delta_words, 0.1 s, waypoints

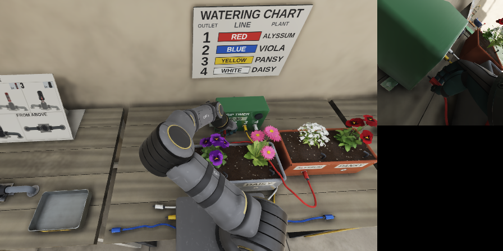R 166 667 457, -12 98 14, 99 11 6, 10, tips 13 27 104, 19 50 105, 5 49 105. Base. Head -3 53. Camera 1558, 0 80 60, 100 0 0

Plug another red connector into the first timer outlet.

R right 1 near 1 tipaway 0 close 10t500514496i499493498m500493497 B500500500 E497498
